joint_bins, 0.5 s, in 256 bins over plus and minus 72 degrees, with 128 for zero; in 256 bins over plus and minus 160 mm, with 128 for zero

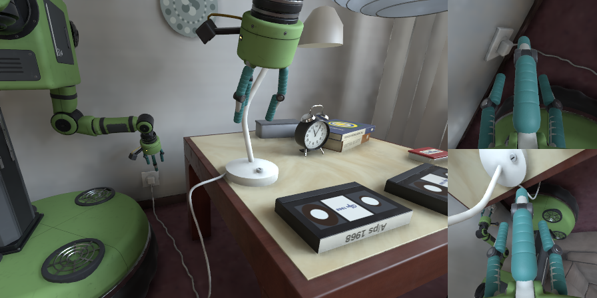R joints 95 71 -92 84 115 -86 16, 477 -361 629, 2 42 -91, -6 -91 -42, 55. L joints -13 13 -8 107 -12 -89 69, 331 308 286, 12 36 -92, 85 -52 -9, 61. Torso joints 353. Camera 293 -716 690, 33 89 -32, 94 -35 0

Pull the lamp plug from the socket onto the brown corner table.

128 128 128 128 128 128 128 137 129 126 128 109 124 135 132 153 128
